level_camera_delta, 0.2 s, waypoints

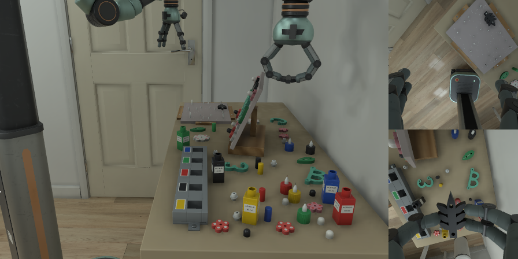R 228 161 805, 0 100 0, 96 0 -29, 32, tips 0 -26 129, 12 23 130, -12 23 130. L -94 133 1447, 0 100 0, 66 0 -75, 126, tips 0 75 145, 12 -74 147, -12 -74 147. Base. Camera 420, 0 33 94, 100 0 0

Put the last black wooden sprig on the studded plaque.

R500500500500500500485t500504499i500497499m500497499 L500500500 B501500507
